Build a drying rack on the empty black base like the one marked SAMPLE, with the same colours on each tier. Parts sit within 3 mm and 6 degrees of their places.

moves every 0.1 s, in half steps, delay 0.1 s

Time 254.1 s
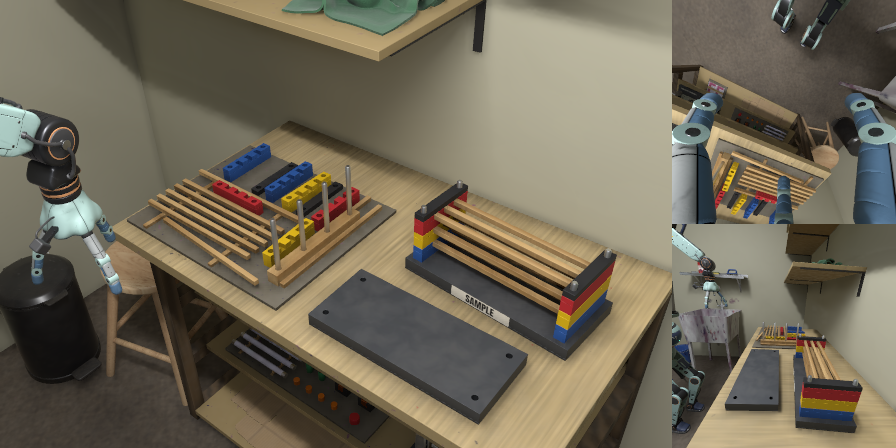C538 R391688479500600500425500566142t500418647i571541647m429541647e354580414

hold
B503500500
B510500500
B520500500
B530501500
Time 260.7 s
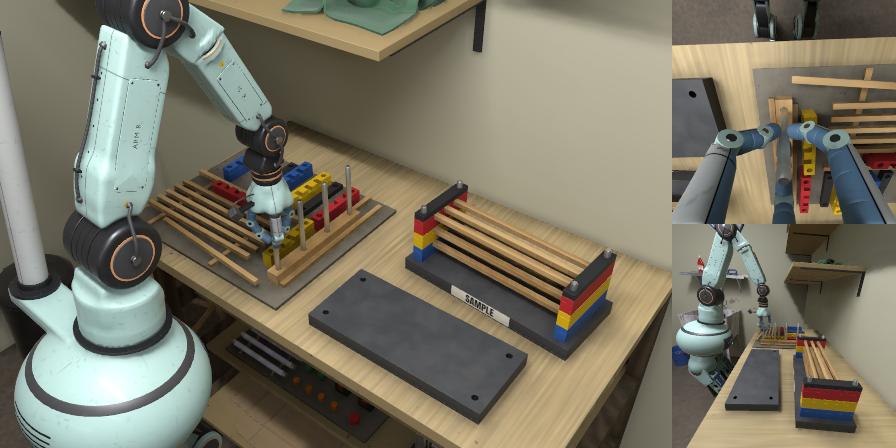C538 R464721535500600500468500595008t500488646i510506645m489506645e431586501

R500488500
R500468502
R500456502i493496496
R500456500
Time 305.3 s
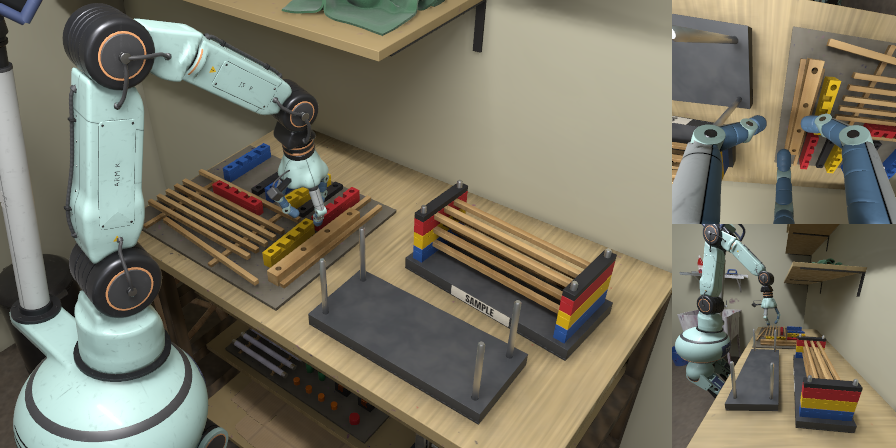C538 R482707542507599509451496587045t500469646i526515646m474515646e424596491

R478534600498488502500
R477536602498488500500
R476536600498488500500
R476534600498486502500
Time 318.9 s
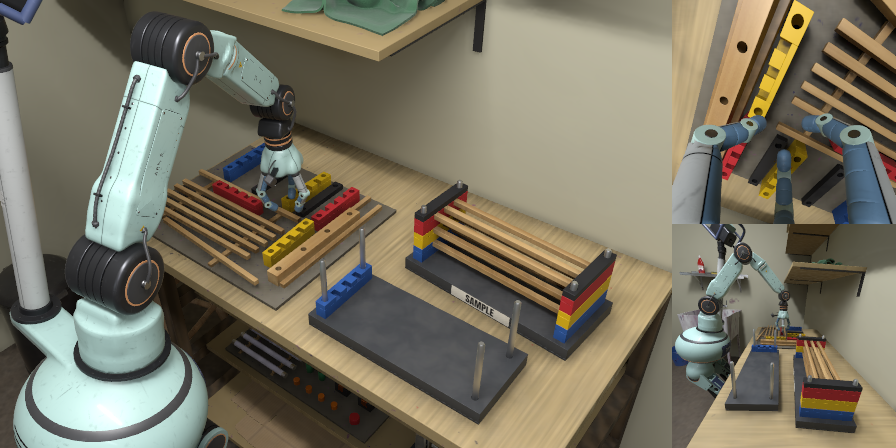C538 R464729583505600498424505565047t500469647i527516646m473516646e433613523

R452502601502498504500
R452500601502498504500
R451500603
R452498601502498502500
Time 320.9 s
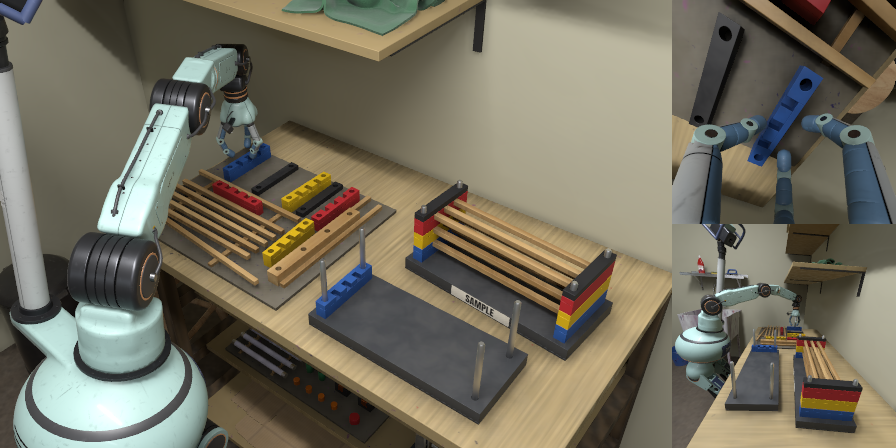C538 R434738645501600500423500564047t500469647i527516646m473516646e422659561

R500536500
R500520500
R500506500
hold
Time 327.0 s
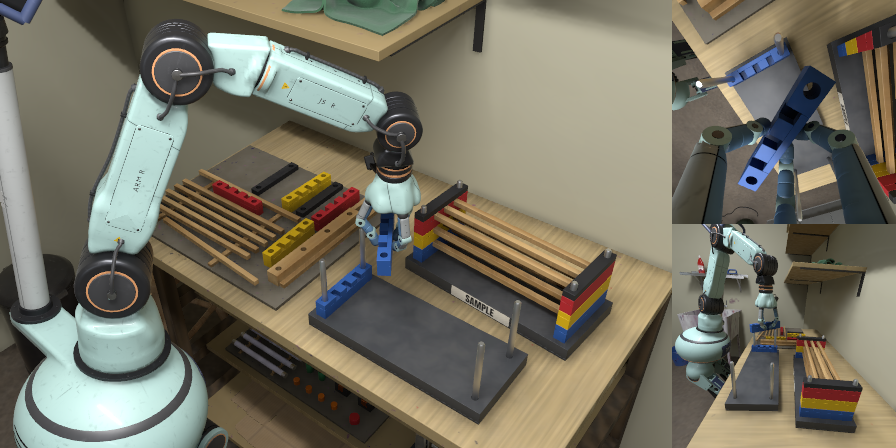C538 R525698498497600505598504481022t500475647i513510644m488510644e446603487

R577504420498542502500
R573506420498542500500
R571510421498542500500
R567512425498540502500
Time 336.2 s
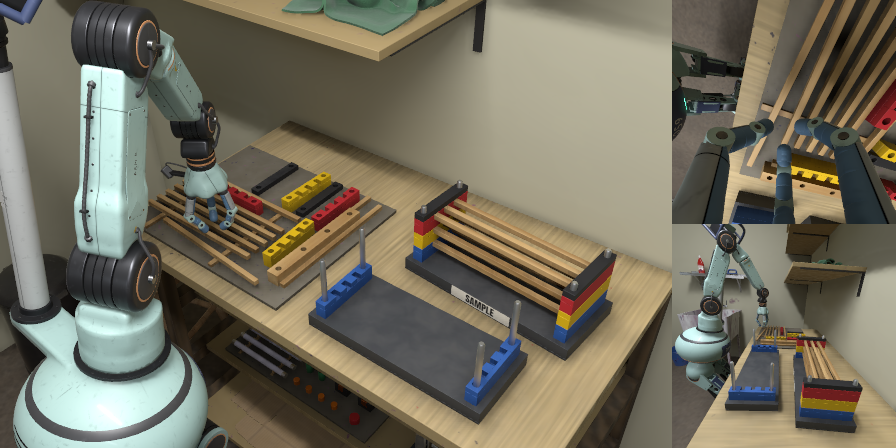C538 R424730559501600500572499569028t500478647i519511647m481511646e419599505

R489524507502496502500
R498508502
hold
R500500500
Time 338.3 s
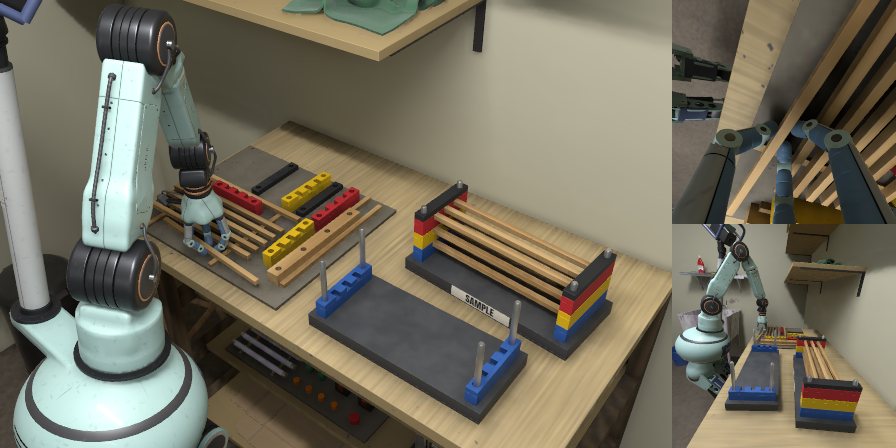C538 R423745559501600501571499571017t500483648i514509648m487509648e421605517

Rm506496499
hold
Rt500506498i495497498m503497497
Rt500509496i492495496m505495495
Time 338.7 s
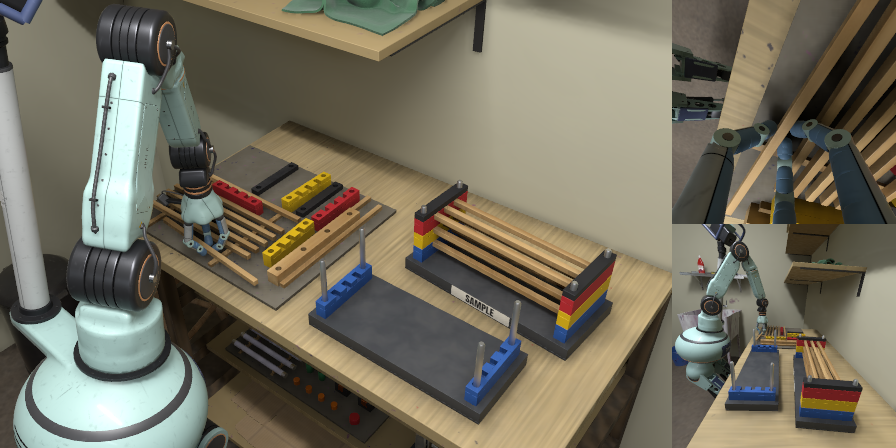C538 R423745559501600501571499571014t500482647i514508647m490507647e421605517

hold
R500492500t500508497i495496498m505494497
R500478500i498496499m503494498
R500466500t500507497i499495499
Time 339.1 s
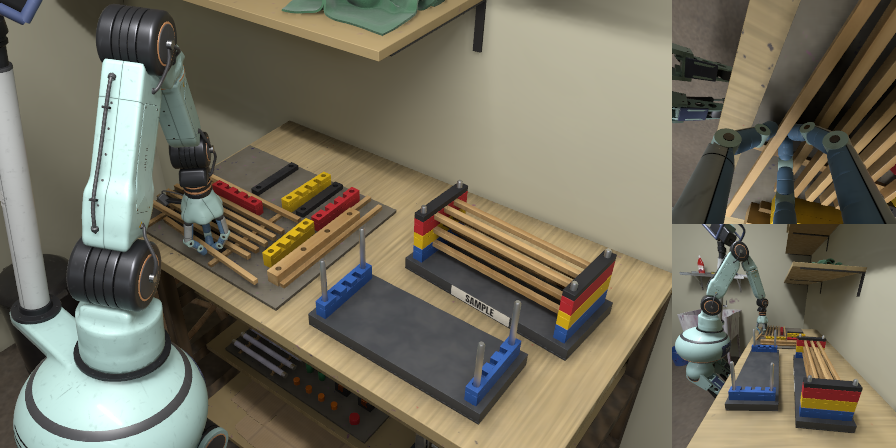C538 R423743559501600501571499570011t500484647i510508645m491507646e421604515

R500458500
R500460500
R500468500
R500480500m500494499
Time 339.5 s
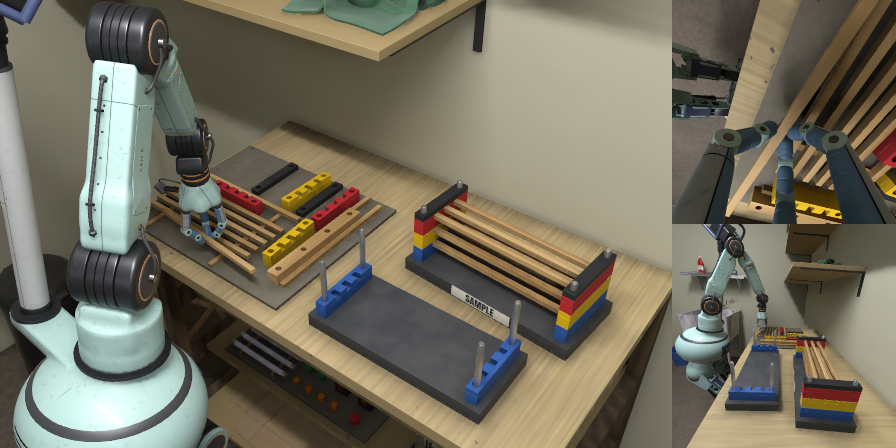C538 R423735559501600501571499571010t500483647i509507645m493507646e420601508

hold
R500498500
Ri497497498m505496497
hold
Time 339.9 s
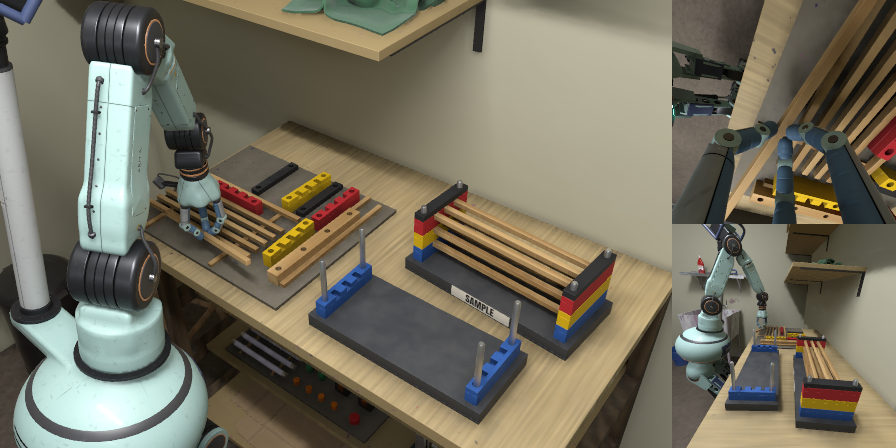C538 R423733559501600501571499571009t500483647i509506645m492506646e419600507

R510494497500498500500
R529484488500496500500
R554476477500492500500
R578472466500488500500
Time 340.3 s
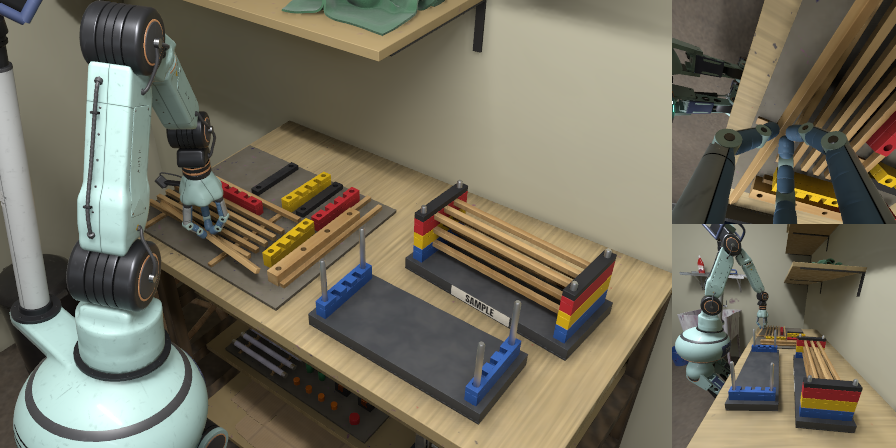C538 R427731558500600501569499572007t500485646i508507645m494506645e420599503

R591474458500486498500
R595476456500486498500
R595476456500486498500
R597474455500486498500
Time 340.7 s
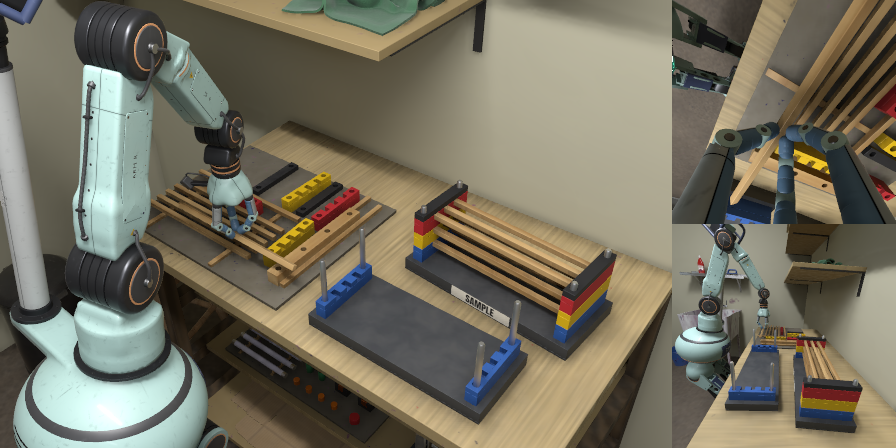C538 R447725548500600501562499579007t500485646i508507645m494507645e422597495

R593476454498488498500
R595474452498490496500
R592472448499494496500
R590470446500496498500
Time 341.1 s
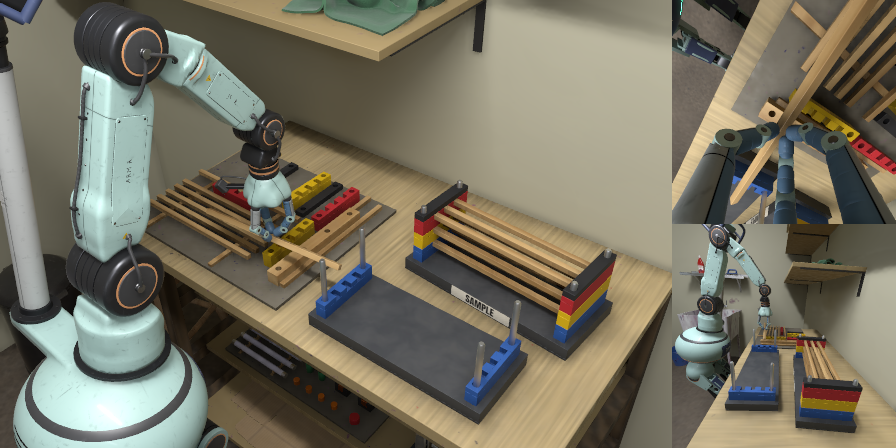C538 R467720538501600501555498584007t500485646i508507645m494507645e423596492

R590470444
R591472442498500498500
R591476440498504496500
R591484440499506496500
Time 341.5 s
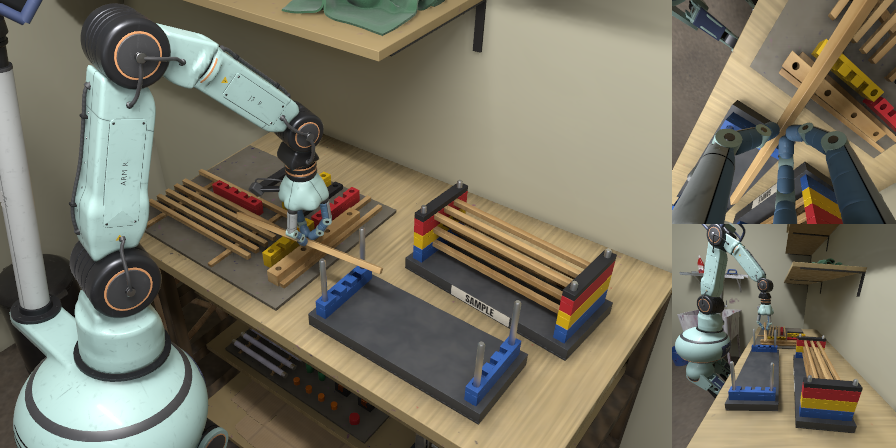C538 R489713524502600501555498584007t500485646i508507645m494507645e427597491

R591492442500506498500
R593502442498506498500
R594512446498506498500
R594520446500506498500
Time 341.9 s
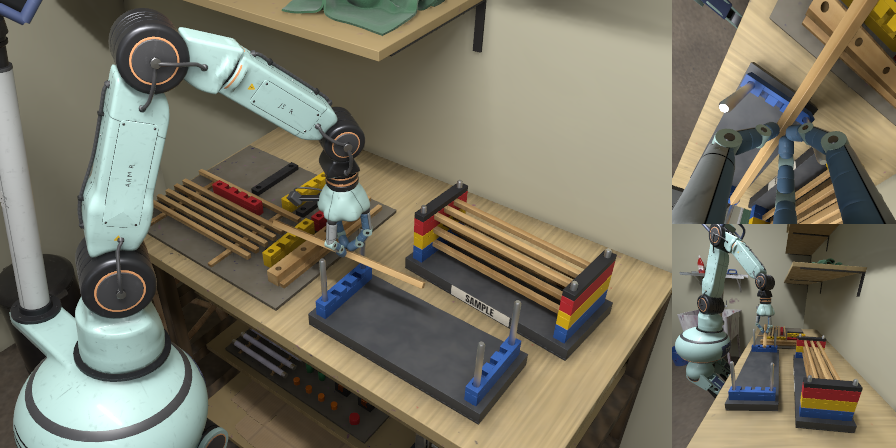C538 R506712513502600501558498582007t500485646i508507645m494507645e438600491

R594526448500506498500
R592530450499506496500
R593538454
R587544457500504498500
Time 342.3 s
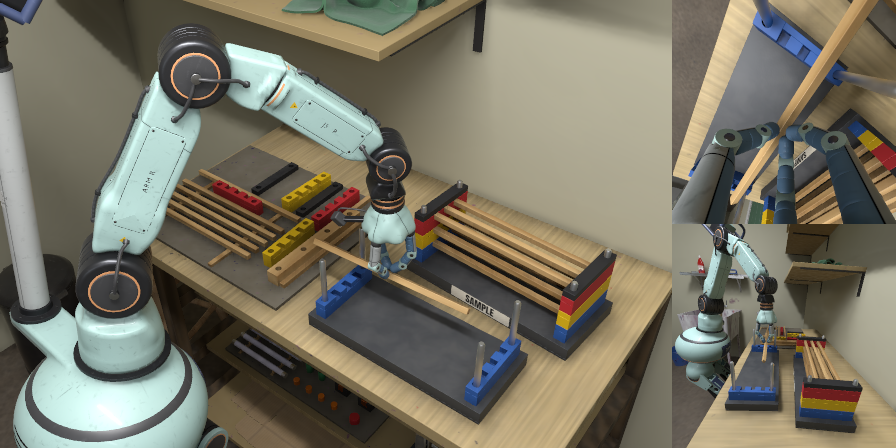C538 R526718501503600501561497579007t500485646i508507645m494507645e454608490

R570544465
R548540478
R523528491
R510512497
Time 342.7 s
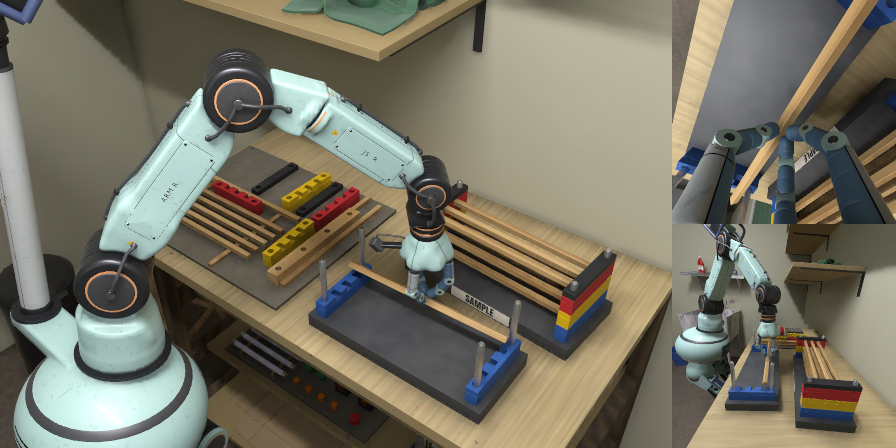C538 R539727495503600501562497578007t500485646i508507645m494507645e465616489

R502502500
hold
hold
hold
hold
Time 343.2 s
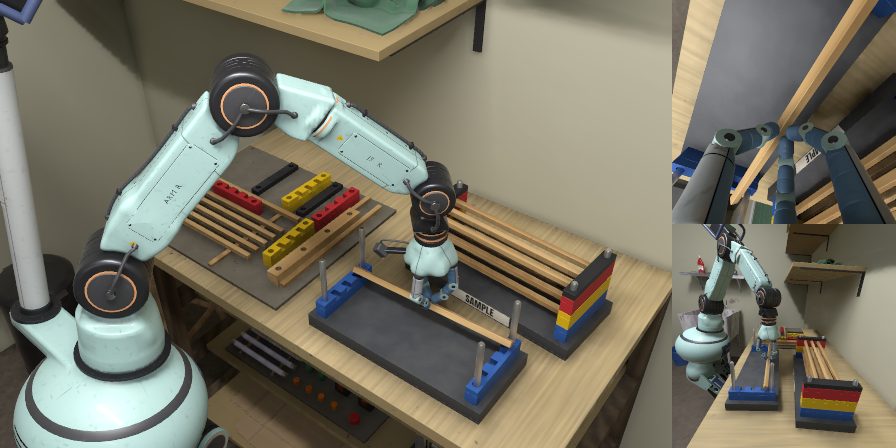C538 R539727495504600501562497578007t500485646i508507645m494507645e465616489

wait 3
R493500493508500497500
R486498488515500494500
R482498484521500491500
R482500486521500493500
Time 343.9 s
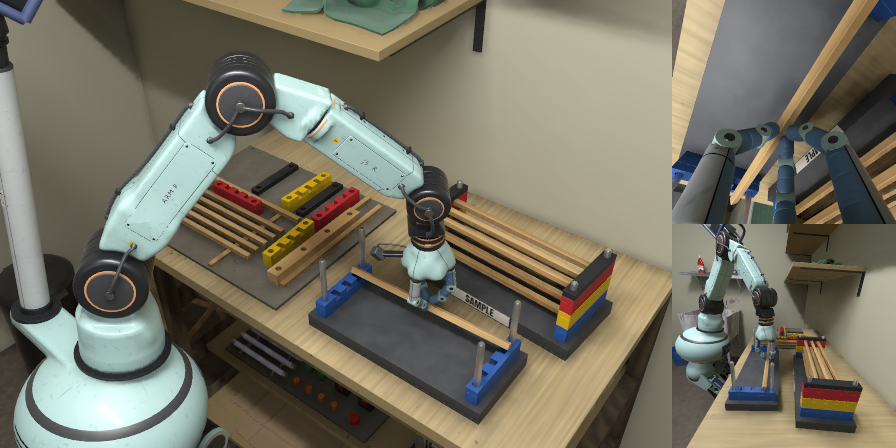C538 R538727493507599509562489578007t500485646i508507645m494507645e462613486

R489508489516500496500
R493514493508502497500t500505498m502496498
R498512496504502498500t500502499i501499499m498498499
Rt500497500i506502501m492501501
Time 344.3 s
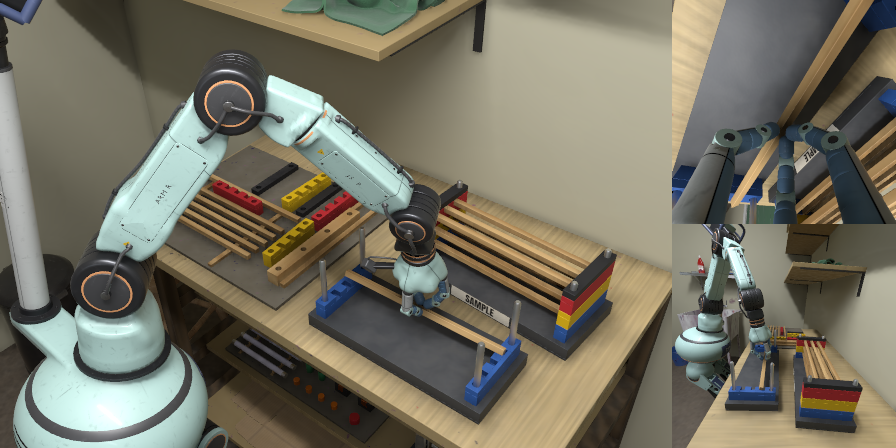C538 R535729491510598518562479576007t500485646i508506645m495507645e462612484

Rt500493501i510504502m487504502
Rt500493501i510504502m487504502
Rt500495500m490504501
Rm496502500
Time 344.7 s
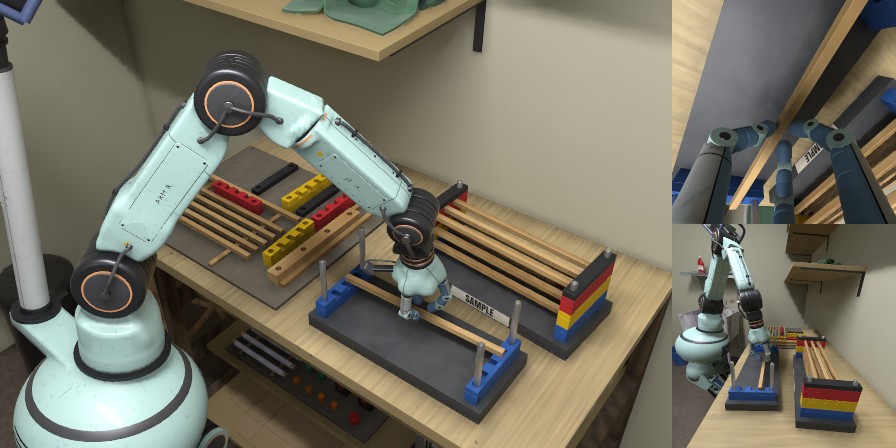C538 R535729491511598519562479576025t500479647i517510647m483510647e462612484

Ri501501500m499501500
R498498500
R498486502493498505500m501500500
R500472502487498508500
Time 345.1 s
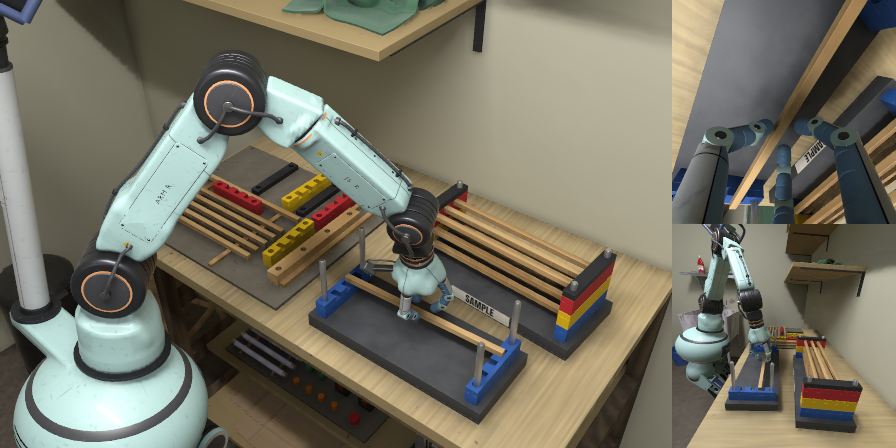C538 R535728491509598517561481577029t500478646i519511647m480511647e461612484

R502460504481500510500
R502458504479500511500
R502464502481500510500
R500472500487500508500
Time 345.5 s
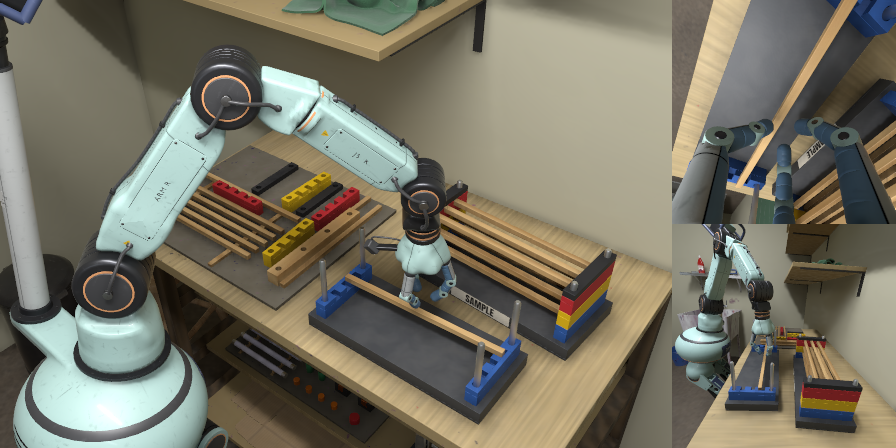C538 R535719492501600502562498578028t500478646i519511647m481511646e460611487

R500484500493500505500
hold
hold
hold
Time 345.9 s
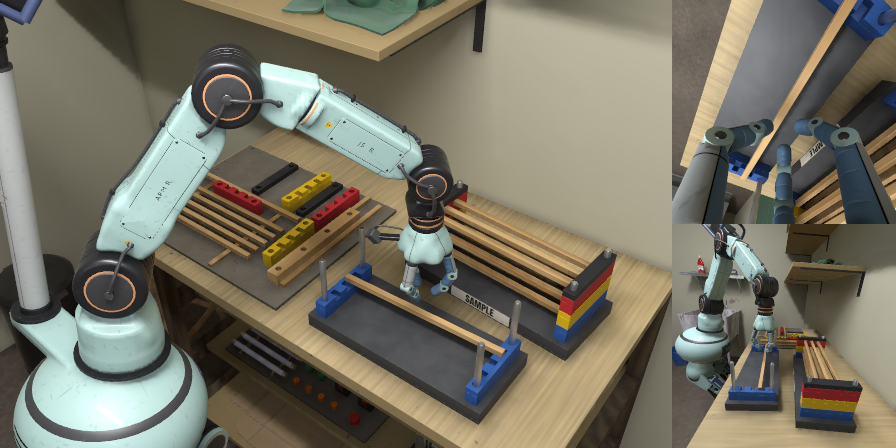C538 R535718491500600500562500578028t500478646i519511647m481511646e460611487

R500518500
R498538500500498498500
R498550502
R500548502500498500500
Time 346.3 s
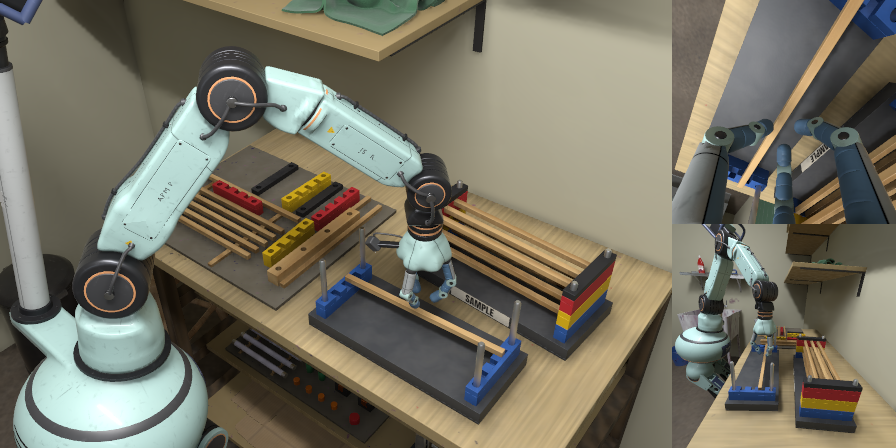C538 R535725492501600500562500579028t500478646i519511647m481511646e462613488

R500542500500498500500
R500532500
R500518500
hold
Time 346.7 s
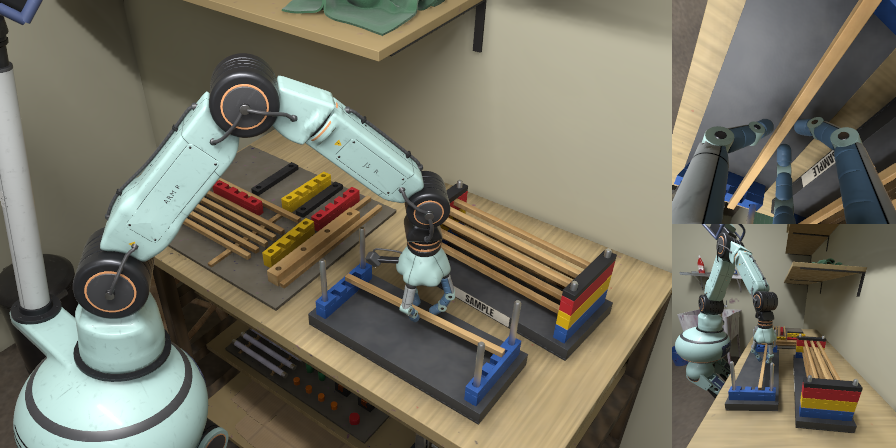C538 R535732492501600500561500579028t500478646i519511647m481511646e465616488

hold
Rt500504500i495497500m504497500
hold
Rt500504500
Rt500504500i495497499m504498500
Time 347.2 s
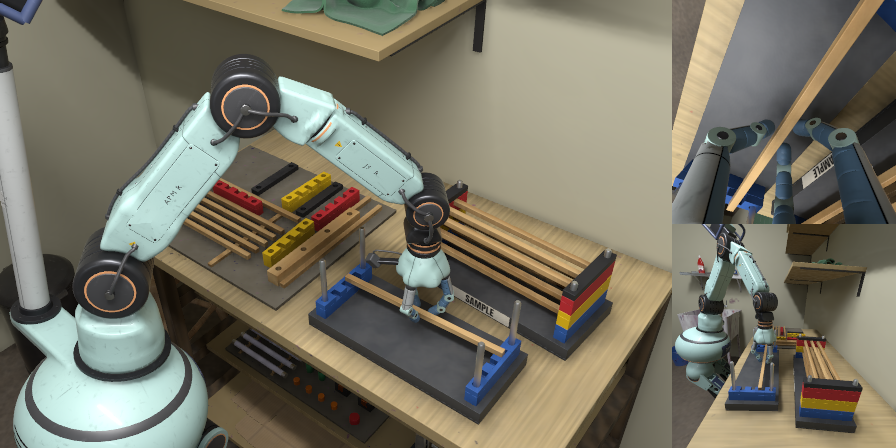C538 R535732492501600500561500579020t500481646i515509647m484509647e465616488

Rt500504500i495497500m504498500
Rt500499500m504498500
Rt500499500i495497500m500499500
Ri494496499
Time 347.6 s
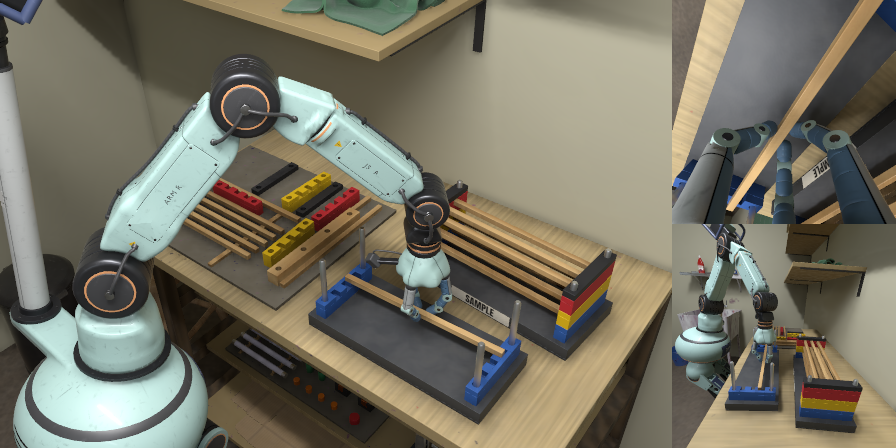C538 R535732492501600500561500579016t500482647i512508648m487508647e465616488

Rt500503499i498498498m502498499
Rt500507498i495496497m507496497
R500498500t500508497i495496496m509495496
R500484500i495495497m506496497
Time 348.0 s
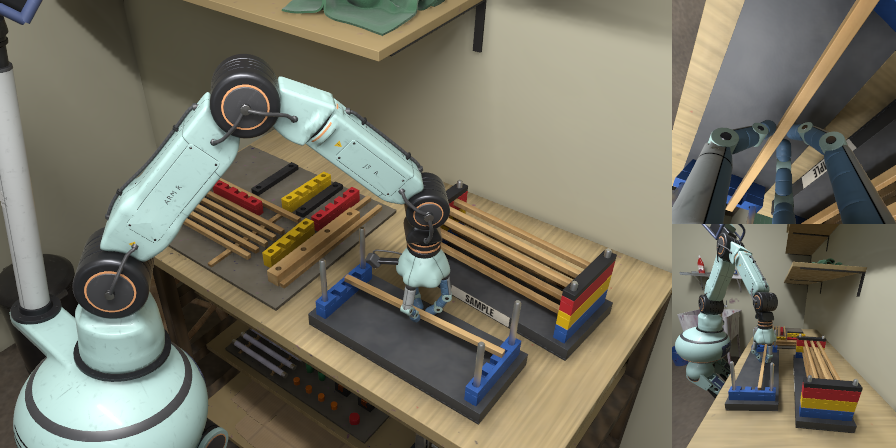C538 R535732492501600500561500579011t500482647i508507646m491507646e465616488

R500472500i494495496m505496497
R500478500i495495497m503496498
Rm504496498
hold
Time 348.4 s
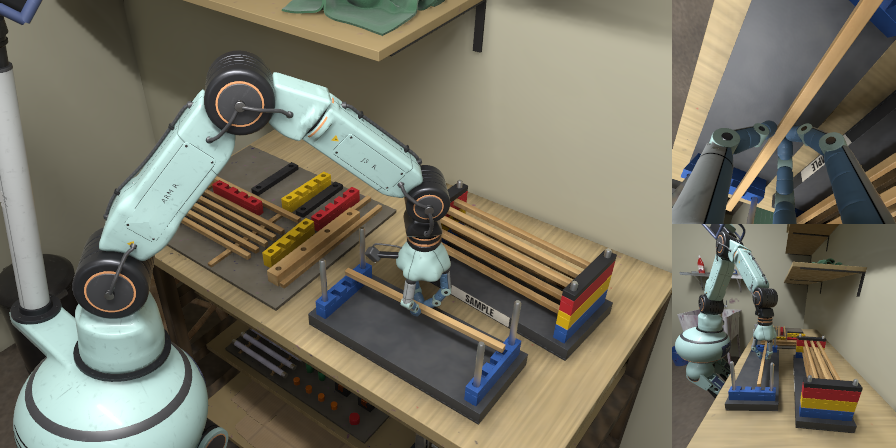C538 R535728492501600500561500579009t500482647i507506646m492506645e464614488

hold
R507500509494502501500
R516502516488502502500
R520502518488502502500
